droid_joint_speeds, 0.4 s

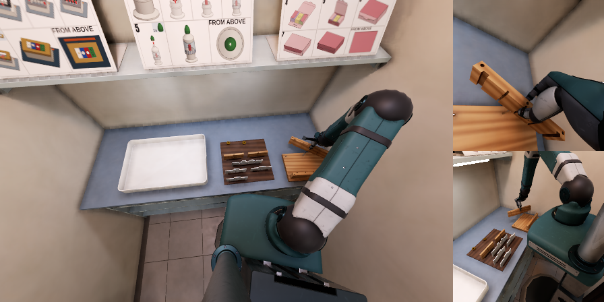R joints 26 54 105 -12 -5, 569 -231 150, -8 -2 -100, 93 -36 -7, 6, tips 15 32 124, 15 61 126, 7 45 64. Torso joints 870. Base. Camera 4 185 964, 47 9 -88, 18 -98 0

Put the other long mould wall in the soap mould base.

[0.00, 0.02, 0.00, -0.03, 0.00, 1.00, 0.000, 0.000, 0.000, 0.000, 0.000, 0.000, 0.000, 0.000, 0.000, 0.000, 0.000, 0.000, 0.000]
